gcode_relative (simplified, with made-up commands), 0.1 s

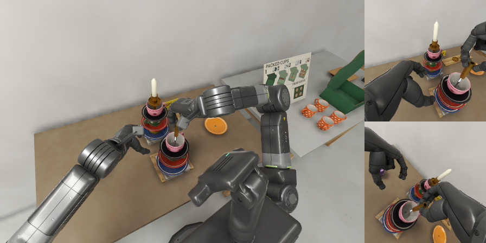R 461 -44 300, 4 0 -100, 99 14 4, 7, tips 16 35 124, 24 58 125, 6 57 125, -10 42 56, -22 41 51. L 489 78 252, -10 -56 -82, -99 17 0, 60, tips 15 -9 124, 24 -84 126, 7 -84 125, -10 -41 66, -21 -39 59. Base. Camera 158 210 786, 48 -43 -76, -57 -81 10

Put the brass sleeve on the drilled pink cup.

T1 G91 G1 X0.0 Y0.2 Z-3.2 A0.0 B0.0 C0.0 S0.0
T1 M100 (middle) 0.3 0.9 0.1
T1 M100 (little) -0.5 1.0 0.1
